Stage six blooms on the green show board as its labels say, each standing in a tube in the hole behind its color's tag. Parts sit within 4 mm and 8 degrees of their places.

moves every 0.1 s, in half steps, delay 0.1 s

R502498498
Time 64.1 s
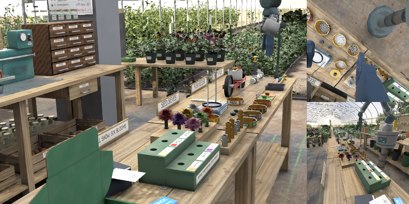C513 R636566745500600500494500400090e673432692

B504503500
B514509500
B528518500
B540526500
B546531501
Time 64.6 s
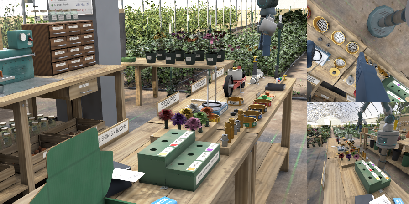C513 R630566741499600500494500400090e668432689

B547532501
B542529501
B533522500
B519513500
hold
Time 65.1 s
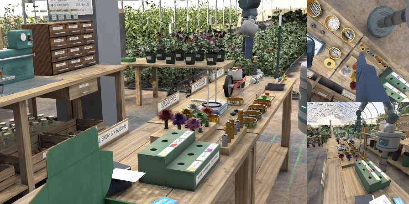C513 R606566727500600501494501400090e644432675

hold
hold
hold
hold
hold
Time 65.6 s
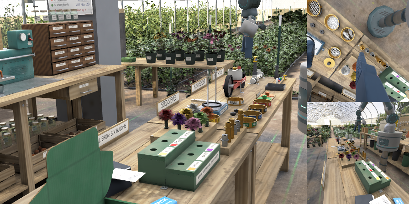C513 R607566728500600500494500400090e644432675

hold
hold
hold
hold
R495498486500506500488
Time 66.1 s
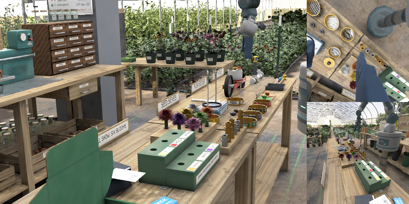C513 R607566728500600500494500400090e644432675

R487498477500514500461
R477500463500526500500
R471502455500534500465
R471508454500538500500
R474516457500536500500
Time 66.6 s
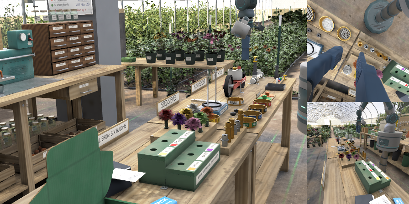C513 R602567721500600500475500403036e642432673

R475536457501528502500
R475554460501518502500
R483556470
R493546484
R499524494
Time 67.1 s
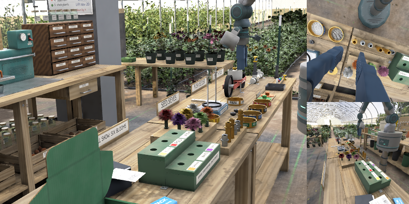C513 R595579712500600500458501409036e633436674

hold
hold
hold
hold
hold
R504498498
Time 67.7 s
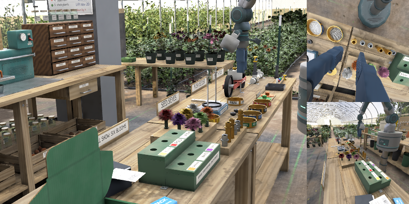C513 R595581712500600500458500409036e632437675

R505496496
hold
hold
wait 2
R504504498e499508503
R504516498e499520503
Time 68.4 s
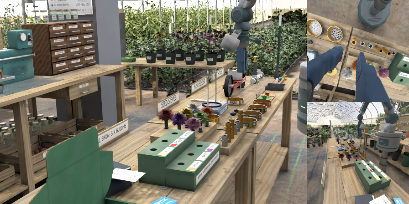C513 R596580712500600500458500409036e632437675

R503530497e498536501
R501542497e496546502
R501552497e492552506
R502552499e493552508
R502546499e495548504
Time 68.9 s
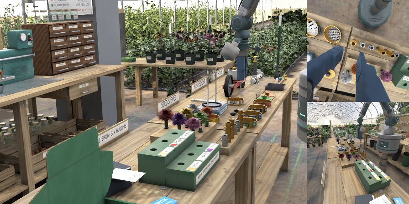C513 R596591712500600500458500409036e632445675

R502540499e498546501
R503540497e498546501
R503538497e500544500
R501538497e498544501
R501538497e498544501
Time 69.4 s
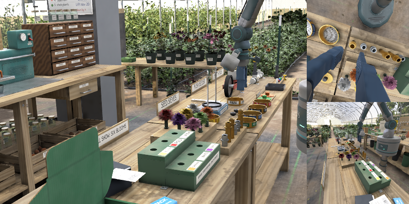C513 R596602712500600500458500409036e631456676

R501540497e498544501
R504540498e498546501
R504540498e498546501
R504540498e498546501
R501536497e500544500
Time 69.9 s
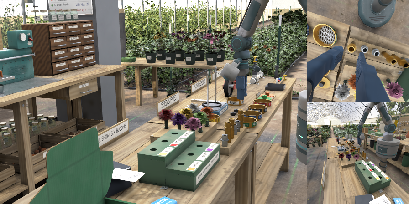C513 R596613712500600500458500409036e631467675

R501526497e504538494
R501512497
hold
hold
hold
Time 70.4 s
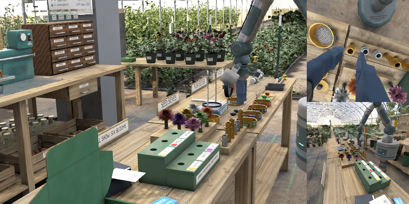C513 R596618712500600501458500409036e632474674

hold
hold
E506505
E527523
E558550
E587575
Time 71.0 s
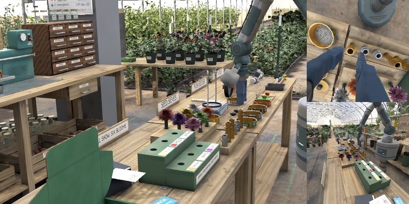C513 R596618712500600500458500409036e632474675

E600586
E589576
E559551
hold
hold
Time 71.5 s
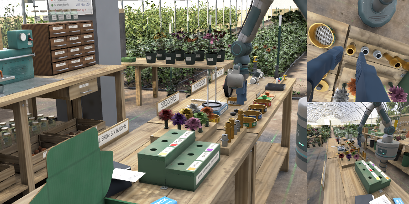C513 R596618712500600500458500409036e632474675

hold
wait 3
E503500
E520500
E550500
E586500
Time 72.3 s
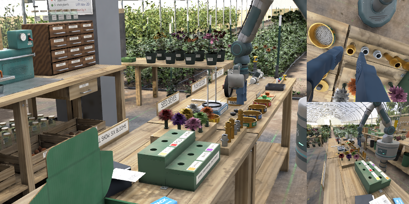C513 R596618712500600500458500409036e632474675

E616500
E631500
E628500
E607500
E572500
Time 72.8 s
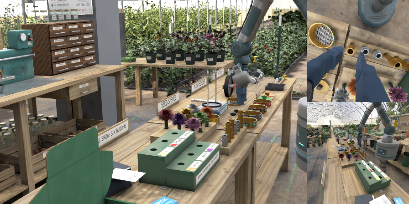C513 R596618712500600500458500409036e632474675

hold
hold
hold
hold
hold
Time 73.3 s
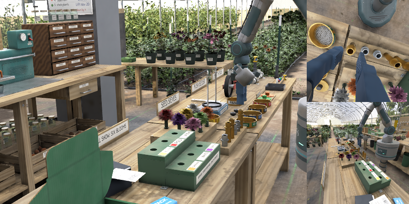C513 R596618712500600500458500409036e632474675

hold
E499500
E486500
E459500
E424500
E392500
E372500
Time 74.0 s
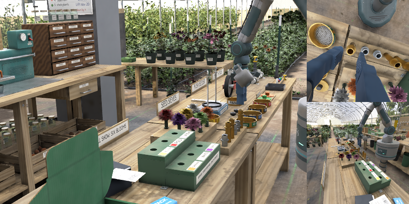C513 R596618712500600500458500409036e632474675

E369500
E385500
E417500
hold
hold
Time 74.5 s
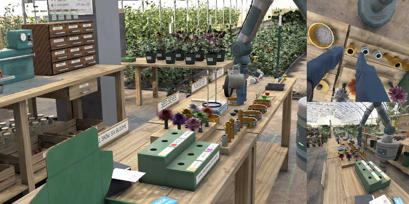C513 R596618712500600500458500409036e632474675

hold
hold
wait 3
R501514506500502500500
R501530513
R501548513
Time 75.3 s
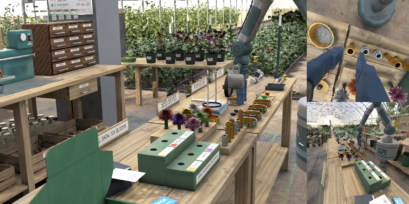C513 R596620712500600500458500409036e630476677

R501550506
R504542500
R504528500
R504512500
hold
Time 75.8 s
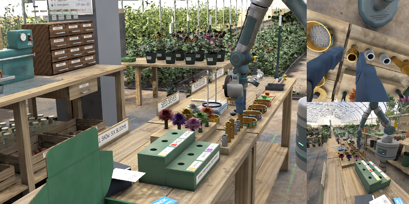C513 R596630714500600500457500410036e626482683

hold
R501498497500500500480
hold
hold
hold
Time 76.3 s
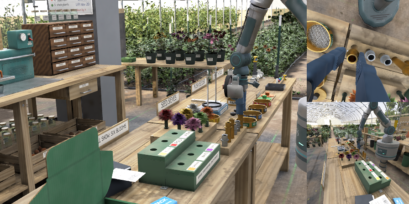C513 R596631714500600500457500410023e626482683

hold
hold
R502486499500500500492
R502468499
R502444499
R503422496
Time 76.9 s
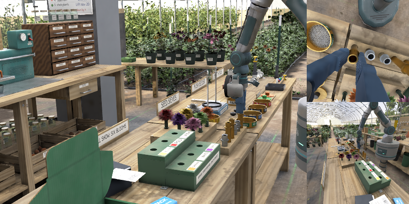C513 R596628714500600500457500410023e627481681

R501404497
R499392498
R489392490
R475400474
R452422454
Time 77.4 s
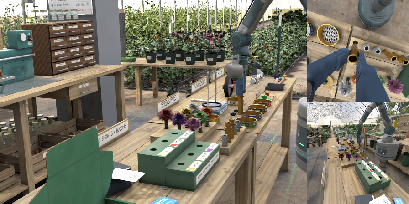C513 R595605714500600500457500410023e638469669

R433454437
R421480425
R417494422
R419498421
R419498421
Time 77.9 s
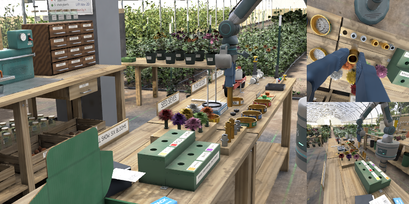C513 R576594697501600501457501410023e634467657

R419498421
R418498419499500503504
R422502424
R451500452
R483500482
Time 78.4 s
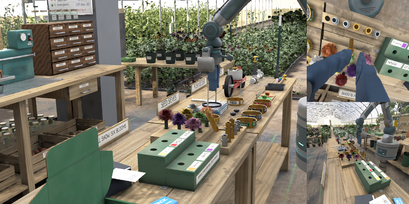C513 R557594679500600501457501410016e626470652

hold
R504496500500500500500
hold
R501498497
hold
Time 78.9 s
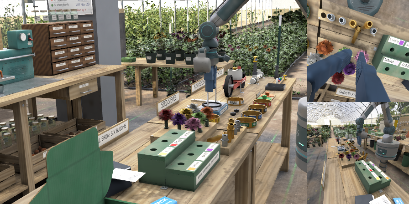C513 R555594677500600500457501410016e624470651

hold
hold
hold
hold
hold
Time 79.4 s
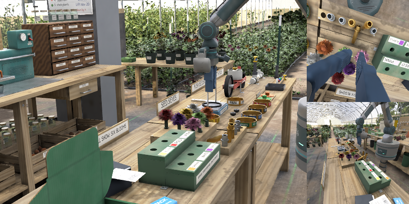C513 R555594677500600500457500410016e624470651

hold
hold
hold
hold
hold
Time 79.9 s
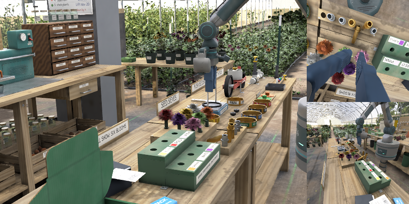C513 R555594677500600500457500410016e624470651

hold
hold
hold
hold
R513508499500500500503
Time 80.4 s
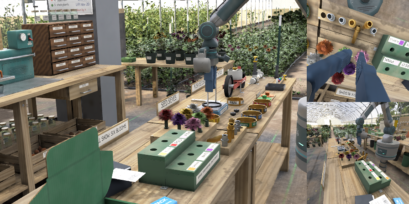C513 R555594677500600500457500410016e624470651

R523522498500500500510
R541540498
R553552500501500502510
R562562500
R565564498
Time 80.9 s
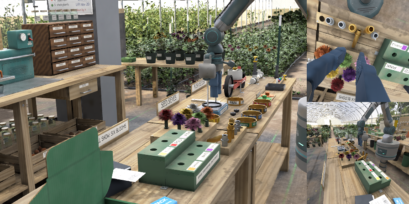C513 R562602677500600500457500410036e624470652

R564564499
R559558499
R546544499
R531528496500500500500
R517514499
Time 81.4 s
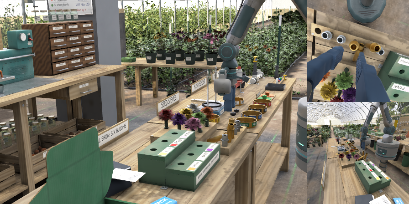C513 R577618677499600500458500409036e622473657

hold
hold
R501496497
hold
R501504497
R503520496
